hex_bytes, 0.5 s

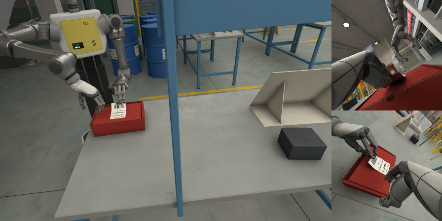R -393 461 793, -20 98 1, 98 20 -5, 56, tips 13 14 134, 25 87 135, 7 87 135, -11 87 131. L -289 495 893, 9 54 -83, -13 84 53, 0, tips 17 -42 134, 25 -53 135, 6 -55 135, -11 -50 131. Base. Camera 1409, -4 54 84, 100 8 0

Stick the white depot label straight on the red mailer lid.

84C9AF7E58738378137418008008008008008008008008008008008008007FD800800800800FFF800800800800800800800800800800800800800800800
